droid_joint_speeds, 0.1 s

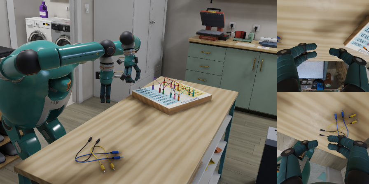R joints 127 57 -79 89 113 -93 121, 521 -99 230, -4 7 -100, 49 -87 -8, 22, tips 0 -20 129, 12 19 131, -12 19 131. L joints 103 74 -48 118 92 -102 -22, 484 205 225, 25 1 -97, 1 100 1, 29, tips 0 24 130, 12 -23 131, -12 -22 131. Torso joints 396. Base. Camera 1184 -1029 705, -45 82 -35, 87 50 6

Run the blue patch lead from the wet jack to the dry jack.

[-0.01, 0.00, 0.00, -0.04, 0.00, 0.00, -0.04, 0.82, 0.000, 0.000, 0.000, 0.000, 0.000, 0.000, 0.000, 0.000, 0.000, 0.01, -0.03, -0.02, -0.04, -0.02, -0.01, -0.01, 0.77, 0.000, 0.000, 0.000, 0.000, 0.000, 0.000, 0.000, 0.000, 0.000, 0.000, 0.007, -0.118, 0.00]
